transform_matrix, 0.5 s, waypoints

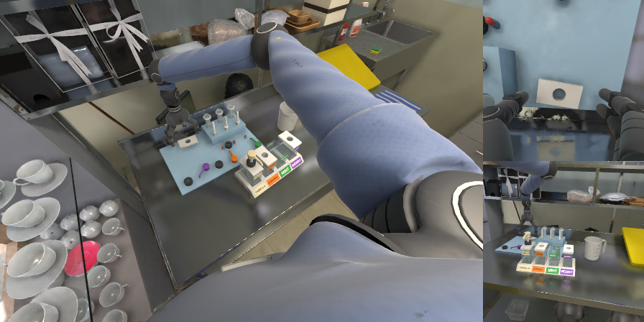R 891 -32 79, 0 0 -100, -17 99 0, 126, tips 0 -75 177, 15 74 178, -15 73 178. Head -24 53. Camera 127 -33 804, 54 -24 -80, -40 -92 0
matrix: -0.986 -0.165 0.004 0.891 -0.165 0.986 0.002 -0.032 -0.004 0.001 -1.000 0.079; gripper: 0.126; thumb: 0.000 -0.075 0.177; index: 0.015 0.074 0.178; middle: -0.015 0.073 0.178
head: -0.411 0.929

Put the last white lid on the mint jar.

matrix: -0.999 -0.038 0.003 0.900 -0.038 0.999 0.002 -0.036 -0.003 0.002 -1.000 0.072; gripper: 0.127; index: 0.015 0.074 0.179; middle: -0.015 0.074 0.178
head: -0.410 0.928
